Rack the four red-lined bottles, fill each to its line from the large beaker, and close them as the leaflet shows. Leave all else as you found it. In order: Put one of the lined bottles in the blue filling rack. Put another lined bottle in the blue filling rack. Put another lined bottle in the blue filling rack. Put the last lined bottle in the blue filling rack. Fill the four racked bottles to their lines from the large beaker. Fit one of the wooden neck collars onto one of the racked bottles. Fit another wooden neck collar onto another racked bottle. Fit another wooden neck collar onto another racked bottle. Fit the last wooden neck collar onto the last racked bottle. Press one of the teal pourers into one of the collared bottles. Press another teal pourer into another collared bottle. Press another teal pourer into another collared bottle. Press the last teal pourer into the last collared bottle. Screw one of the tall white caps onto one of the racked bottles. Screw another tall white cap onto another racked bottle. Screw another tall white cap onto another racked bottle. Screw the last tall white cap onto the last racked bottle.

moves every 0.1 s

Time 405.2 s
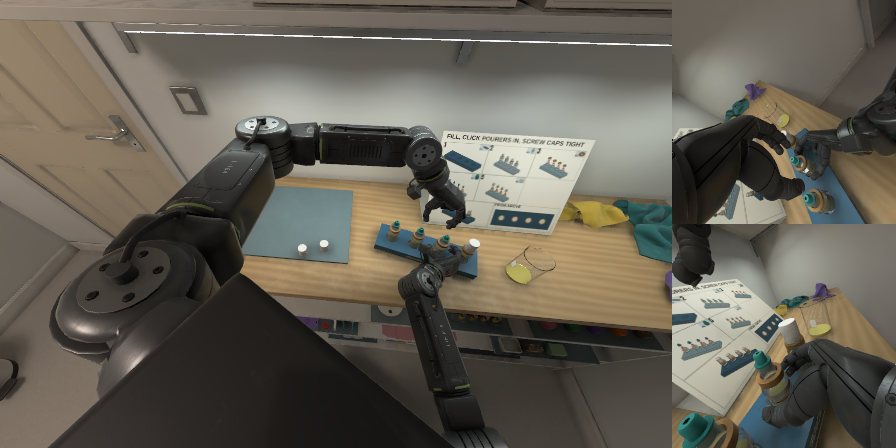C553 R578641336514545588599500484048t513509604i519570605m505569605r491534556l482533550e554623226 L563607335500600500404500529041t513488605i520434606m506434606r492466555l482467550e468561341 E536552

L500500499
hold
hold
L501500498
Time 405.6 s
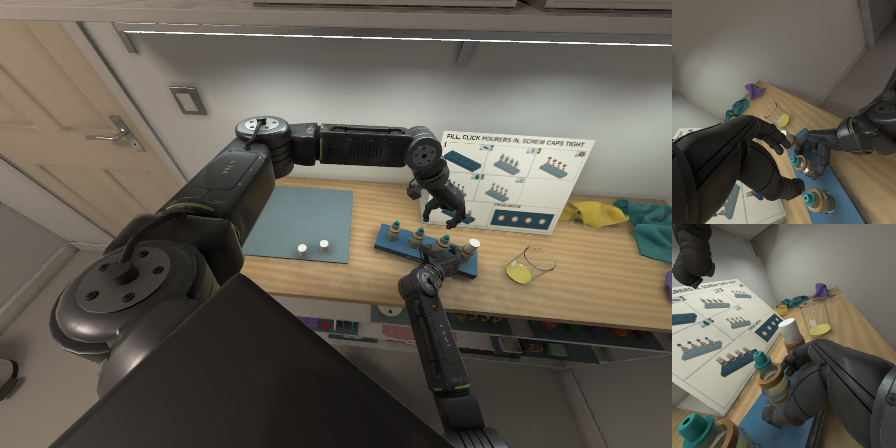C553 R578641336514545588599500484048t513509604i519570605m505569605r491534556l482533550e554623226 L563608335500600500404500529041t513488605i520434606m506434606r492466555l482467550e468561341 E536552

hold
hold
hold
hold
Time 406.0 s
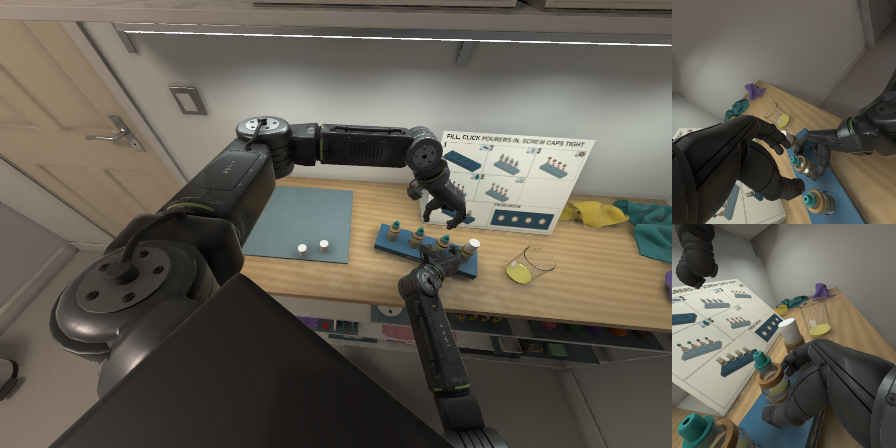C553 R578641336514545588599500484048t513509604i519570605m505569605r491534556l482533550e554623226 L564608335500600500404500529041t513488605i520434606m506434606r492466555l482467550e468561341 E536552

L499500498
L499503495499500499500
L498506491497500498500e497515498
L497510487495499497500e494525496
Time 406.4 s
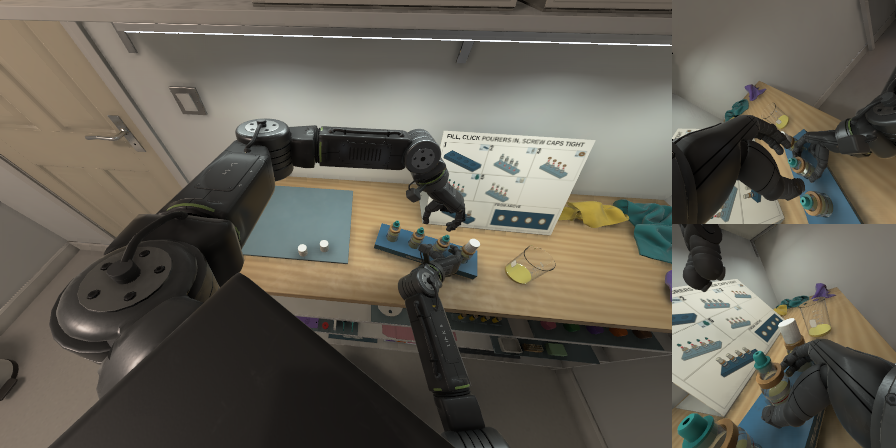C553 R578641336514545588599500484048t513509604i519570605m505569605r491534556l482533550e554623227 L563609334500600499404501529041t513488605i520434606m506434606r492466555l482467550e467562340 E536552

L495514484493497496500e490534494
L492518483491495495500e485542491
L488520483490493495500e480548487
L484522486490490494500e474555481
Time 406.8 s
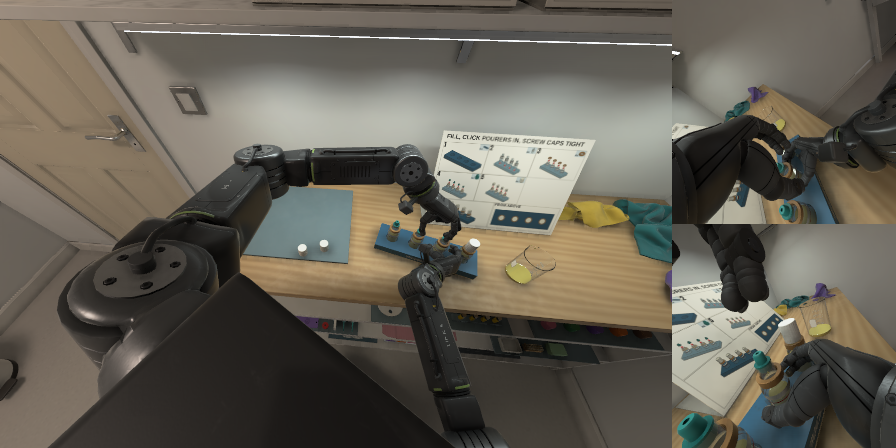C553 R578641336514545588599500484048t513509604i519570605m505569605r491534556l482533550e554623226 L561614329506599489403508524041t513488605i520434606m506434606r492466555l482467550e463573338 E536552

L478523490490487494500e468557476
L471525496490484494500e462558469
L462527503491480496500e456555464
L453530509493477497500e451551458
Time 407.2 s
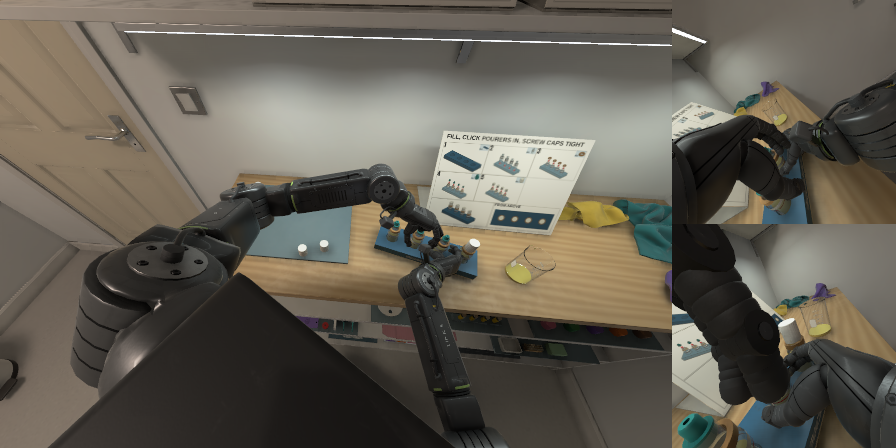C553 R578641336514545588599500484048t513509604i519570605m505569605r491534556l482533550e554623226 L553622327514597481401516506041t513488605i520434606m506434606r492466555l482467550e453590330 E536552

L444531515495475500500e447544454
L436532519498473502500e444536451
L429531522500472505500e444527449
L423530523502472507500e444518449
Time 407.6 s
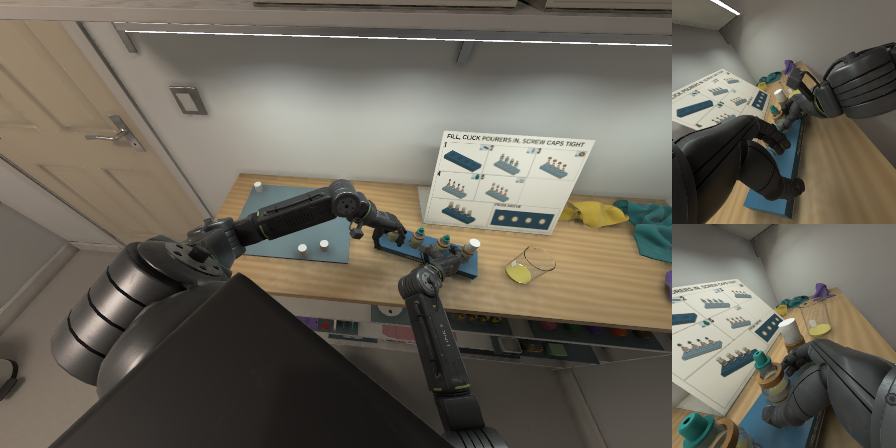C553 R578641336514545588599500484048t513509604i519570605m505569605r491534556l482533550e555623227 L534631334518597482404514477041t513488605i520434606m506434606r492466555l482467550e436603316 E536552

L420526522504473510500e447510451
L420521520506475511500e450502455
L424516517507478512500e455496460
L429511514507481512500e461492465
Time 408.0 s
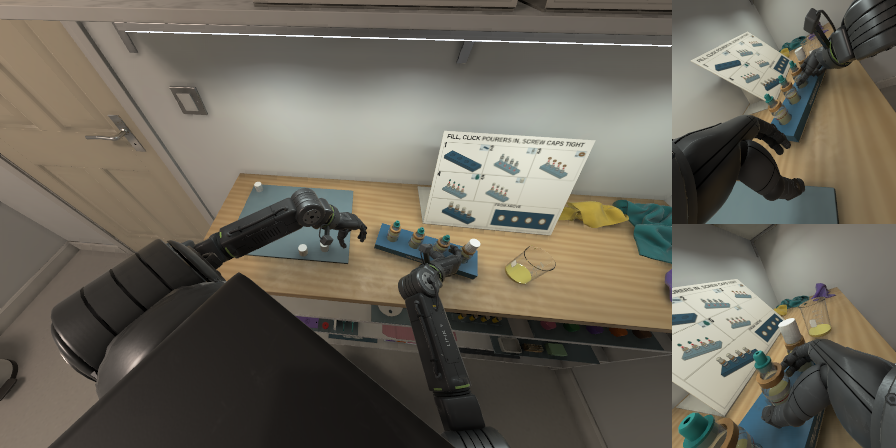C553 R578641337514545588599500484048t513509604i519570605m505569605r491534556l482533550e555623227 L510638341512599492412507453041t513488605i520434606m506434606r492466555l482467550e420605302 E536552

L438507511507484512500e467490471
L448504508506487510500e474490477
L461501506505490508500
L473500503504494506500
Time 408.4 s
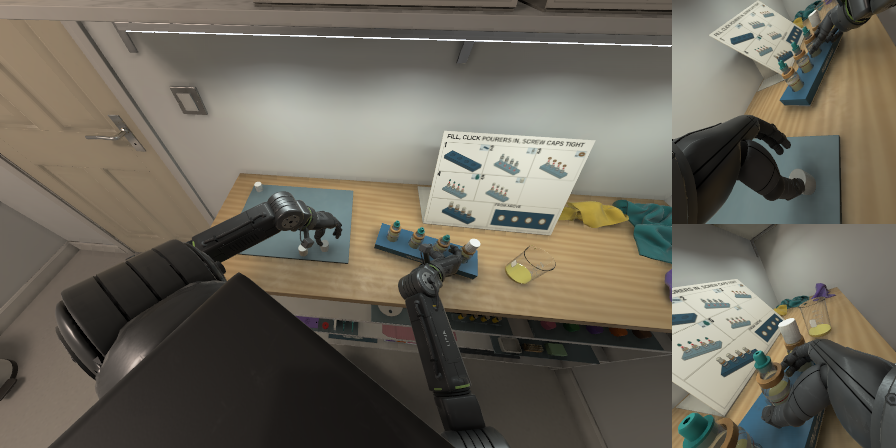C553 R578641337514545588599500484048t513509604i519570605m505569605r491534556l482533550e555623227 L494639344503600498419502442041t513488605i520434606m506434606r492466555l482467550e410601293 E536552

hold
hold
L498499500
hold
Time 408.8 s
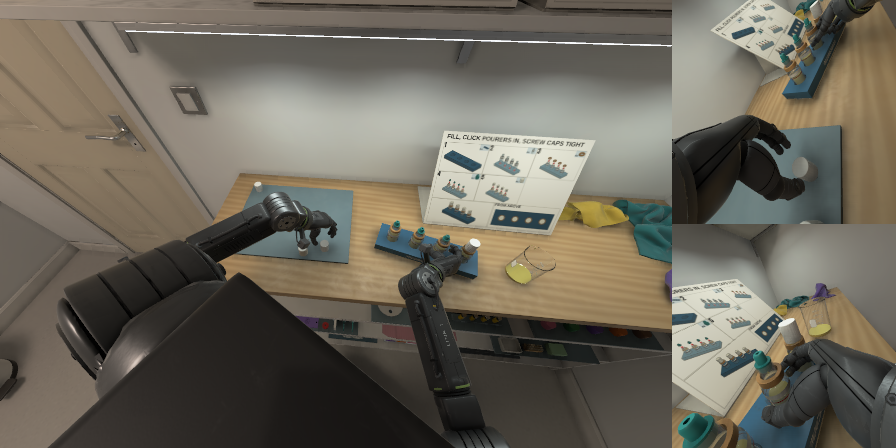C553 R578641337514545588599500484048t513509604i519570605m505569605r491534556l482533550e555623227 L491639344501600500420501441041t513488605i520434606m506434606r492466555l482467550e408600292 E536552

hold
hold
L501505498
L502512497
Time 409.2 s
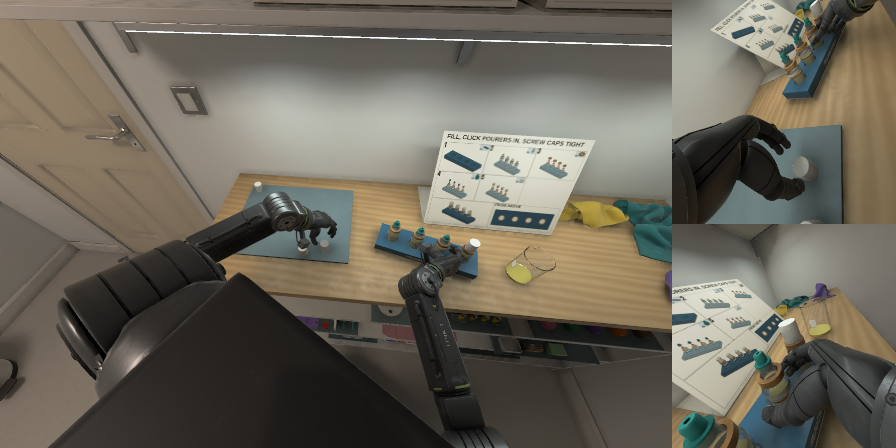C553 R578641337514545588599500484048t513509604i519570605m505569605r491534556l482533550e555623227 L491640344501600500419501441041t513488605i520434606m506434606r492466555l482467550e408600292 E536552

L502519497500499501500
L502521498
L501518498
L501512499
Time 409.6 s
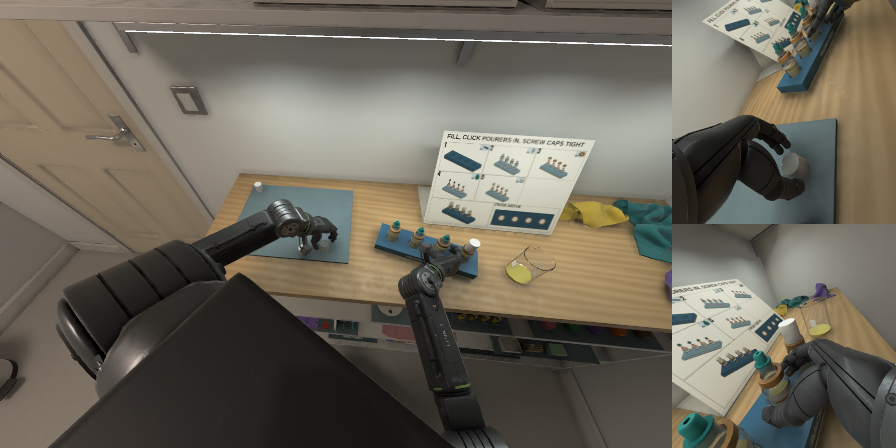C553 R578641337514545588599500484048t513509604i519570605m505569605r491534556l482533550e555623227 L491646344500600500420500440041t513488605i520434606m506434606r492466555l482467550e410603290 E536552

L500507498
hold
hold
hold
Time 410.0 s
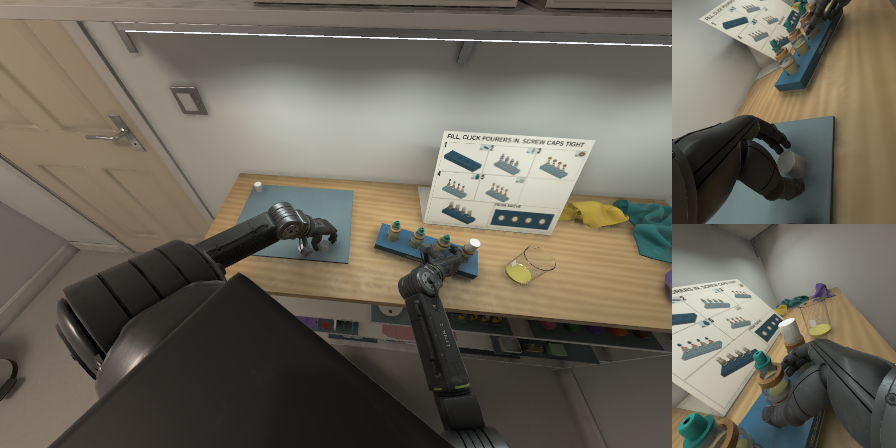C553 R578641337514545588599500484048t513509604i519570605m505569605r491534556l482533550e555623227 L491648344500600500420500440041t513488605i520434606m506434606r492466555l482467550e410603290 E536552

hold
Rt500505500i501495500m500495500 Lt500495500i500506500m500506500
hold
Rt500505500i500495500m500495500 Lt500495500i500507500m500506500
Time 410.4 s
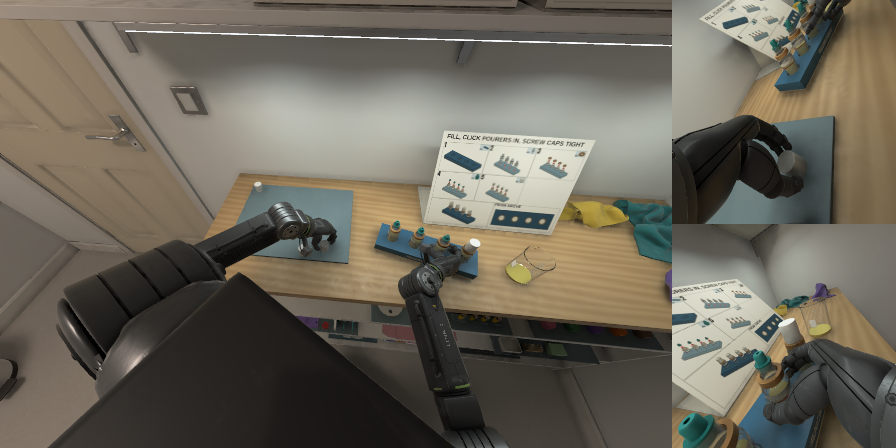C553 R578641337514545588599500484040t513513604i520565605m505565605r491534556l482533550e555623227 L491648344500600500420500440032t513484605i520439606m505439606r492466555l482467550e410603290 E536552

Rt500504500i500495500m500495500 Lt500495500i500507500m500506500
Rt500504500i500495500m500495500 Li500507500m500506500
Rt500504500i500495500m500495500 Lt500496500i500508500m500506500
Rt500504500i500496500m500495500 Lt500498500m500506500
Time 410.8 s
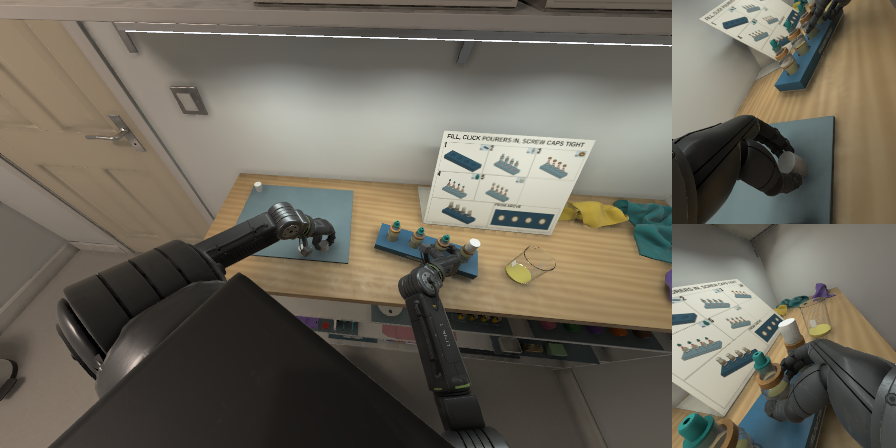C553 R578641337514545588599500484032t513515605i520561605m505560605r491534556l482533550e555623227 L491648344500600500420500440022t513481605i520446606m506446606r492466555l482467550e410603290 E536552

Rt500505500i499498500m500498500 Lt500500499i500502499m500506500
Rt501517496i499493498m500494497r500500498l500500499 Lt500492498i499506498m500503498
Rt502527492i499488497m499489496l501500498 Lt502479494i498510496m499507496r500500498l500500498
Rt503529490i499487496m499487495r500500497 Lt502475493i498512496m499508495l501500498
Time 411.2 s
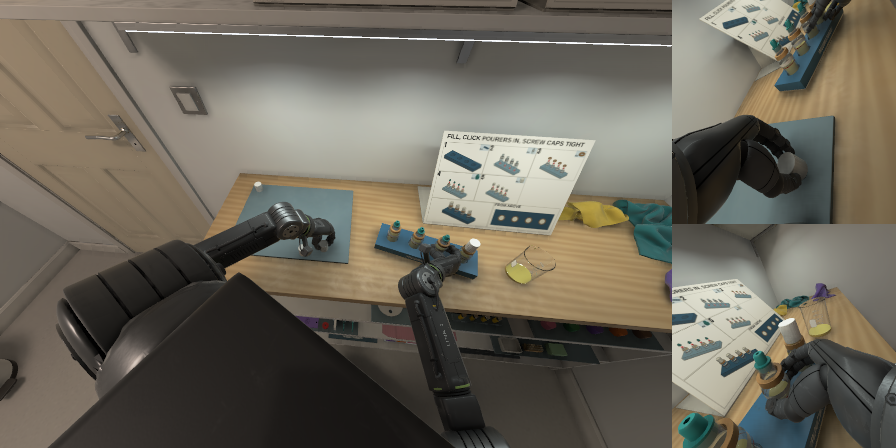C553 R578641337514545588599500484029t513518604i520560605m505560605r491534554l482533548e555623227 L491648344500600500420500440020t512480604i520448606m505448605r492466554l482467549e410603290 E536552

Rt503529490i498484496m499485495l501500498 L501499499r500500498
Rr500500498l500500498 L501493499r500500498l501500498
Rr500500498l500500498 L501484499i497512496m500509496r500500498
Rr500500498l500500498 L502470499t503478493r500500498l500500498
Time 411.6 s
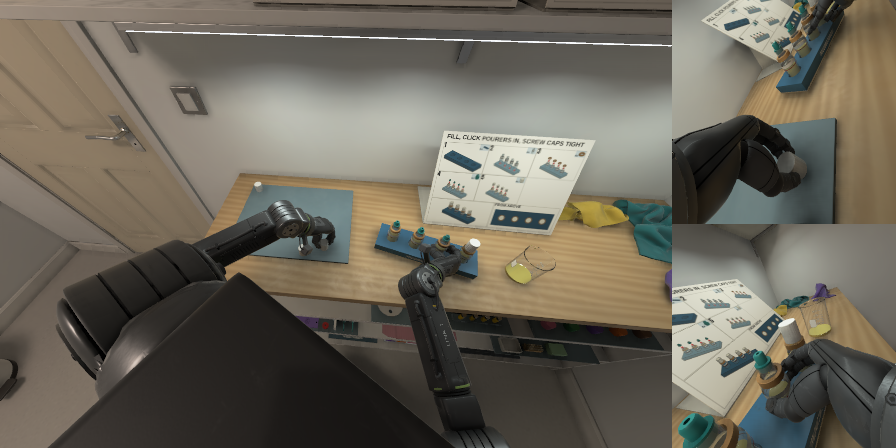C553 R578641337514545588599500484029t513518604i520560605m505560605r492533551l482533546e555623227 L491645344500600500420500440019t512480604i520448606m505448605r492466552l483467547e410603290 E536552

L503457499
Rr500500498l500501498 L508445500r500500498l500500498
L515437501t504476492i498514495m500510496r500500498e500474538
L526436503500501500500t504474491i498515494m500511495r500500498l500499498e506465553
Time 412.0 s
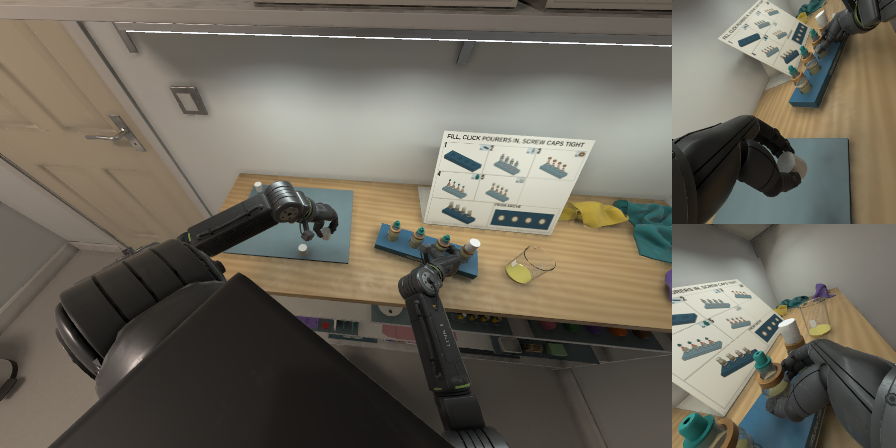C553 R578641337514545588599500484029t513518604i520560605m505560605r492533549l482534544e555623227 L494629345500600500420500440019t512479604i520448606m506447605r492466550l482467545e409599296 E536552

Rt502529490r500501498l500501499 L537441505t504471489i497517494m499513494r500500498e517463562
L548453508499500500500t504470489e533473562
L558468510499498500500r500499499l500499499e548487556
L565480511500495500500i498517493e560497549
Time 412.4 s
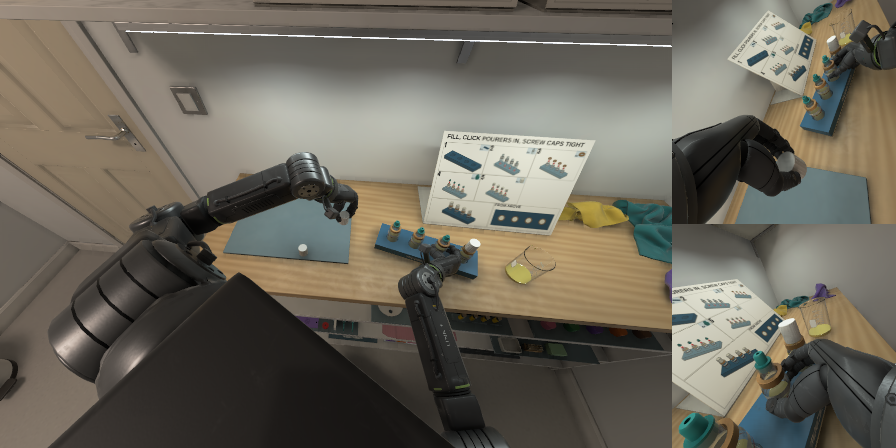C553 R578641336514545588599500484029t512518604i519560605m505559605r492534548l482535543e555623227 L509616347499600499420499440019t513479604i519448606m504448605r492465548l482466543e417590315 E536552

L571489509500491500500e568501543
Rr500501499 L575494505501488499500r499499499l500499500e572496539
L577497501501486499500e572483539
L577498496501485499500e572470538
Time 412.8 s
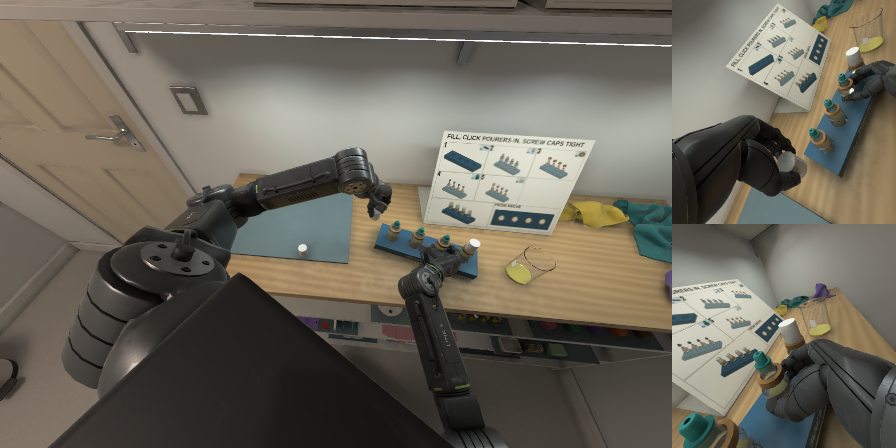C553 R578641336514545588599500484029t512518604i519560605m505559605r492535547l482535543e555623227 L528614349499600499427499432018t512479604i522449606m504448605r491464547l482465543e438589327 E536552

L576499492501484499500e574457536
L574499487501483499500e577450530
L573499483501483500500e581445522
L571500481501483500500e584448511
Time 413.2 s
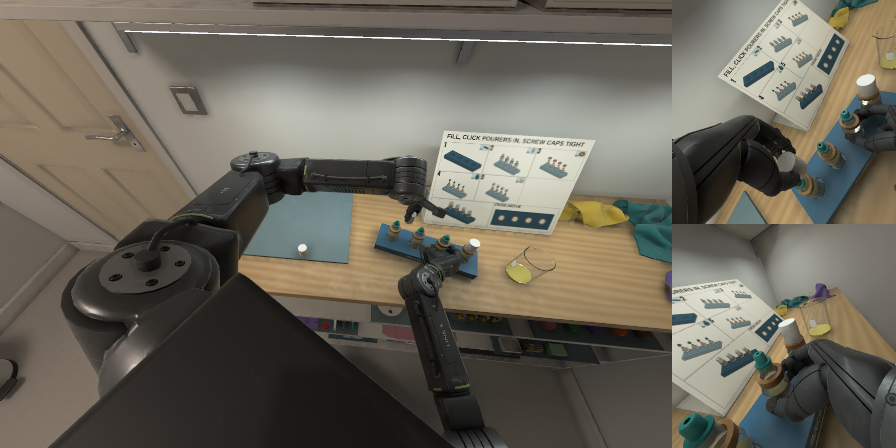C553 R578641336514545588599500484029t512518604i519560605m505559605r492535547l482535543e554623227 L553614345500600499442499419018t512479604i522449606m504448605r491464547l482465543e461576337 E536552

L570501479502484500500e584453500
L565504479502485500500e580461490
L557507480501486499500e571468484
L544511484501489499500e558478482
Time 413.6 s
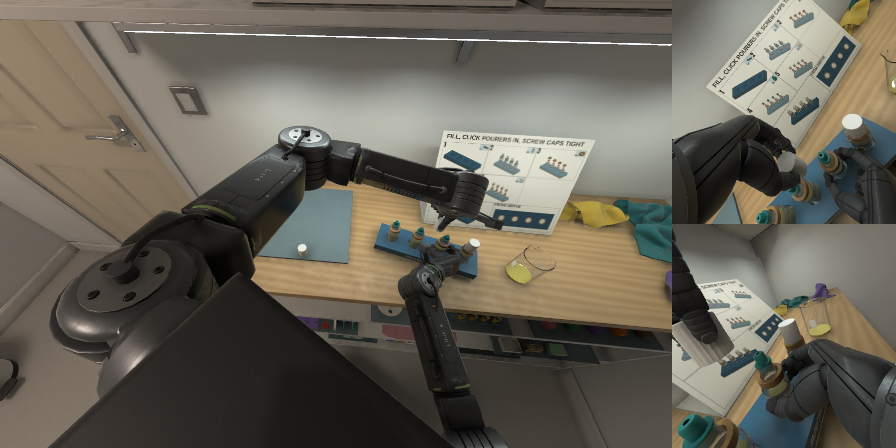C553 R578641336514545588599500484029t512518604i519560605m505559605r492535547l482535543e554623227 L572616340499600499455499411018t512479604i522449606m504448605r491464547l482465543e485563336 E536552

L528514489501492499500e538484486
L515513494t506470488i495517493e525489490
L506509497
hold
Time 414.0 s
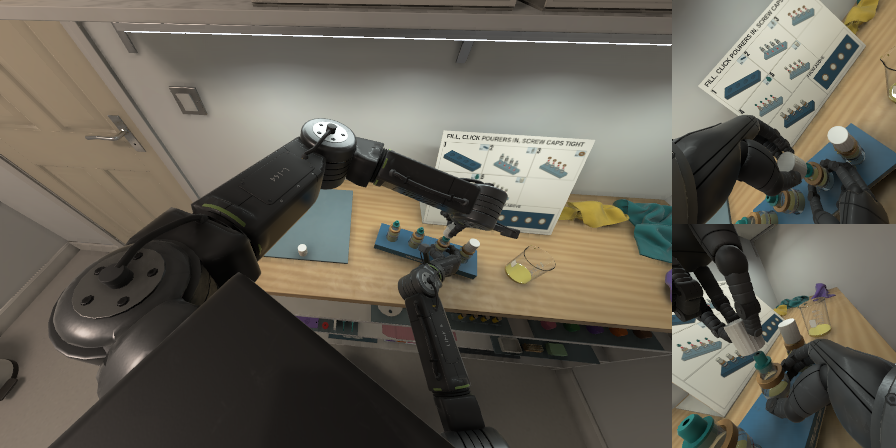C553 R578641336514545588599500484029t512518604i519560605m505559605r492535547l482535543e554623227 L578619338500600500460500408019t514479605i519448606m504448605r491464547l482465543e495559333 E536552

hold
L500500499
Lt502470488m501511495
hold
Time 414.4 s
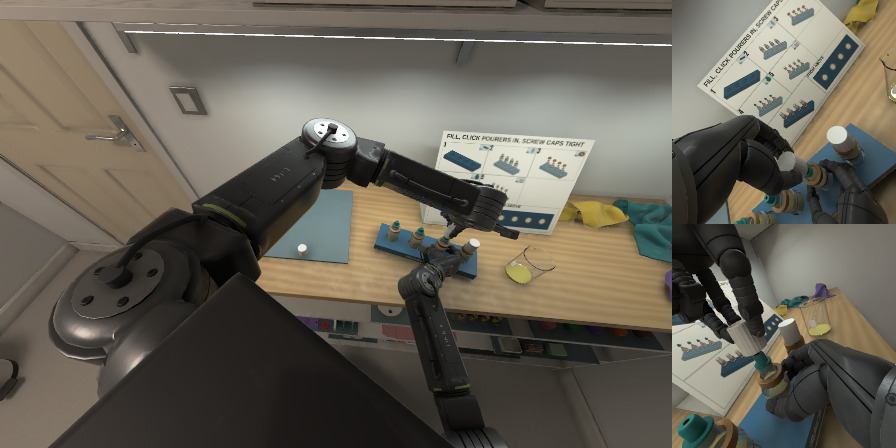C553 R578641336514545588599500484029t513518604i519560605m505559605r492535547l482535543e554623227 L578620338500600500460500408019t514479605i519448606m505448605r491464547l482465543e496559333 E536552

hold
hold
hold
hold
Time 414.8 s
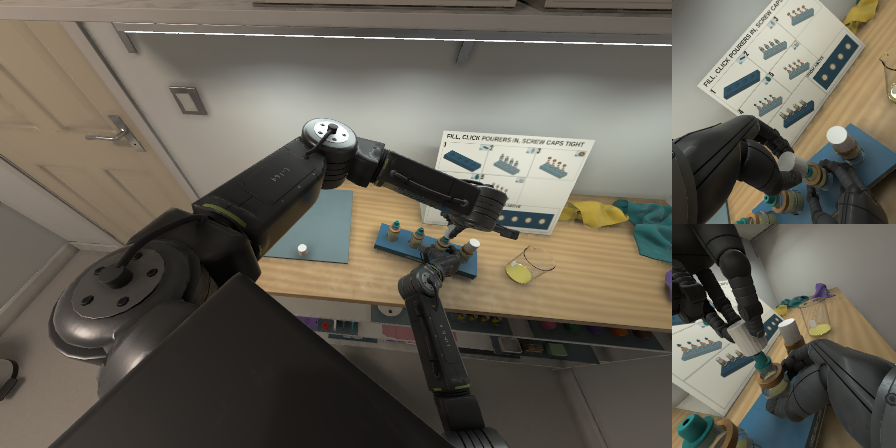C553 R578641336514545588599500484029t513518604i519560605m505559605r492535547l482535543e554623227 L578620338500600500460500408019t514479605i519448606m506448605r491464547l482465543e496559333 E536552

hold
L500501499t501470488m499512494
L500503500
L500505501500499500500e504501498
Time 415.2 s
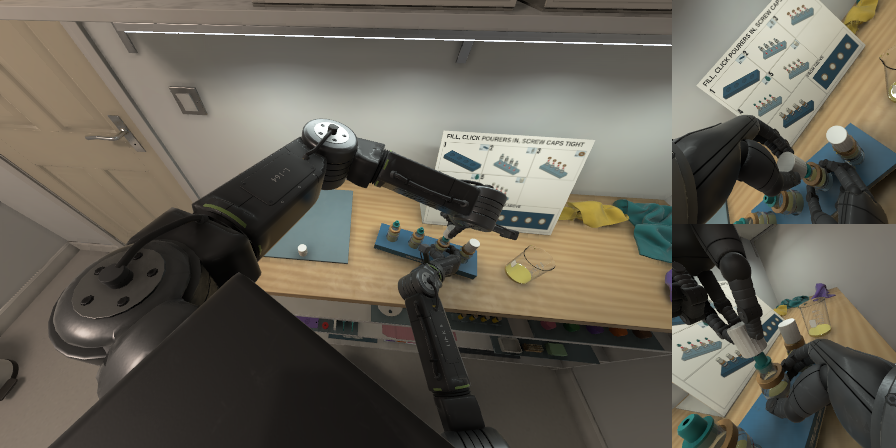C553 R578641336514545588599500484029t512518604i519560605m505559605r492535547l482535543e554623227 L578620338500600500460500408019t512479604i519448606m506447605r491464547l482465543e496559333 E536552

L500506501e505497498
L500506501
L500507500
L500507499e504500498
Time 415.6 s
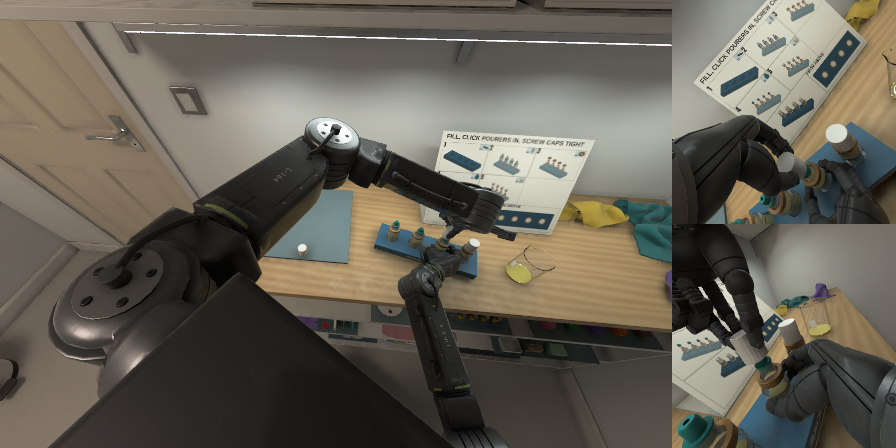C553 R578641336514545588599500484029t513518604i519560605m505559605r492535547l482535543e554623227 L578622339500600500461500408019t511479604i519448606m506447605r491464547l482465543e496558332 E536552

L499507499e504501498
L499507499t505471489i498517493m499514494
L500507499
L500508499
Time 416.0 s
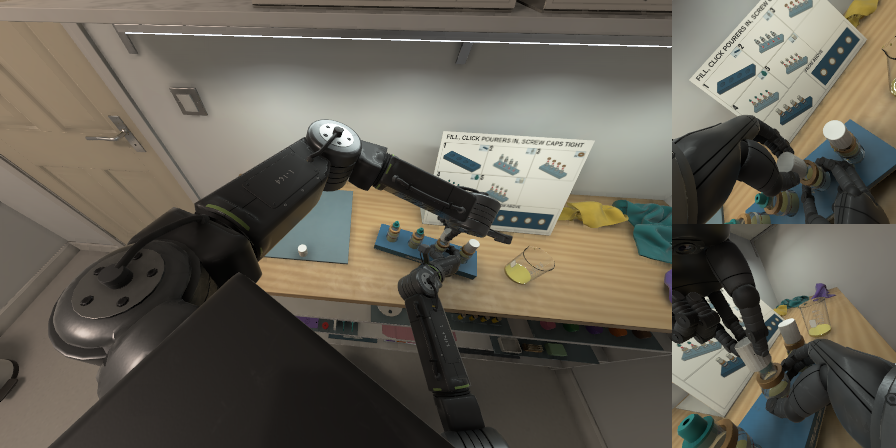C553 R578642336514545588599500484029t513518604i519560605m505559605r492535547l482535543e554623227 L578625339500600500461500408019t511479604i519448606m506447605r491464547l482465543e497559332 E536552

L500508499
L500499499
Lt506470488
hold
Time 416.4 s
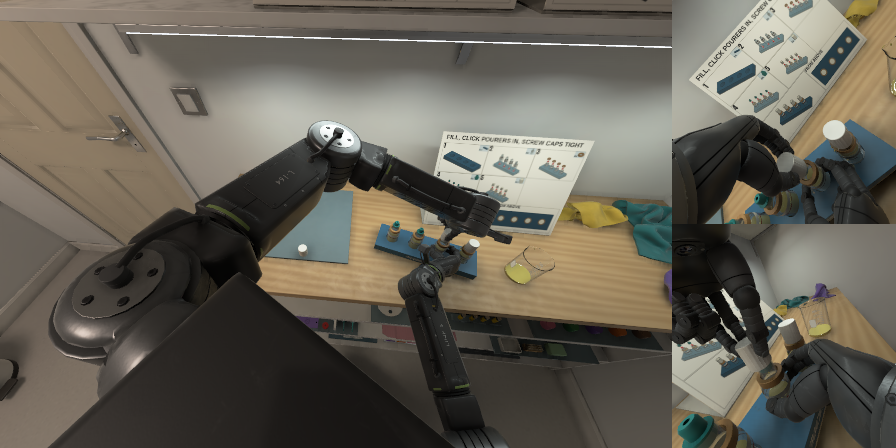C553 R578642337514545588599500484029t513518604i519560605m505560605r492535547l482535543e554623227 L578625339500600500461500408019t511479604i519448606m506447605r491464547l482465543e497559332 E536552

hold
hold
Rt501529490r500501500
L499500499
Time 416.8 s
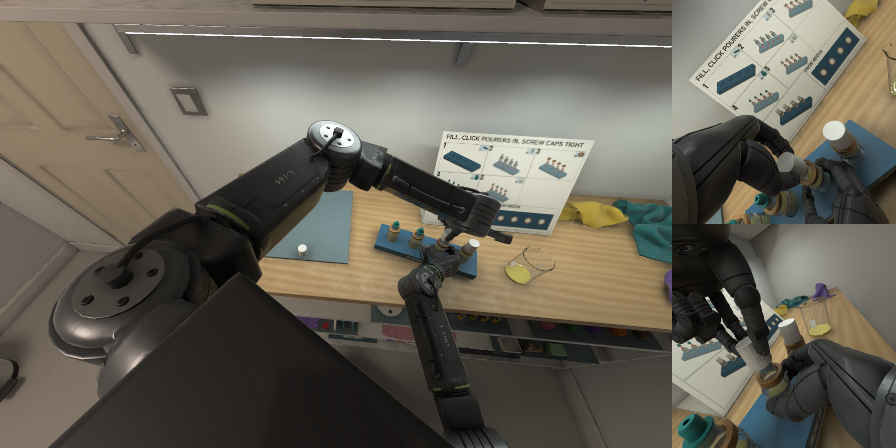C553 R578642336514545588599500484029t512518604i519560605m505559605r492536547l482535543e554623227 L578625339500600500461500408019t512479604i519448606m506447605r491464547l482465543e497559332 E536552

hold
L498500499
L499500499
L500500500
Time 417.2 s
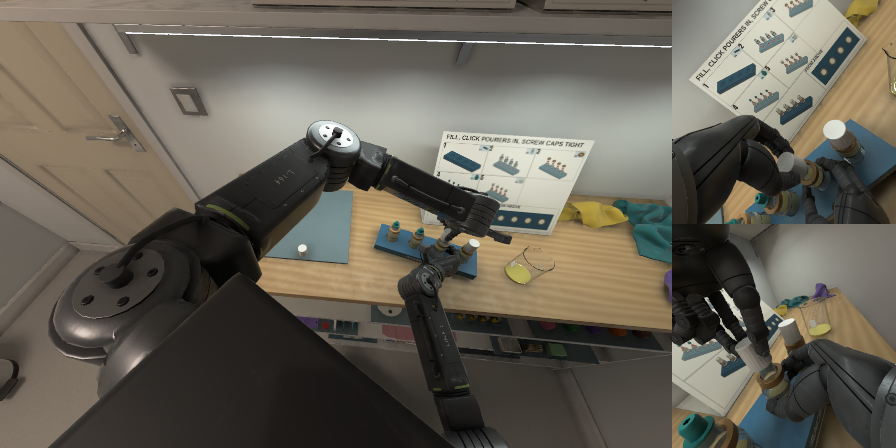C553 R578642336514545588599500484029t512518604i519560605m505559605r492536547l482535543e554623227 L578625339500600500461500408019t512479604i519448606m506447605r491464547l482465543e497559332 E536552

L501501500
L501501499
L501500498
L501500497
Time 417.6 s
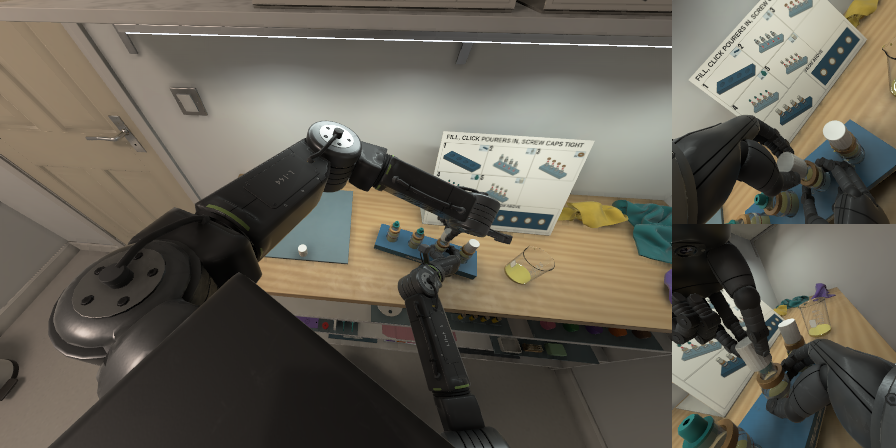C553 R578642336514545588599500484029t512518604i519560605m505560605r492536547l482535543e554623227 L578625339500600500461500408019t512479604i519448606m506447605r491464547l482465543e497559332 E536552

L500500497
L499500497
L498500498
L498500499
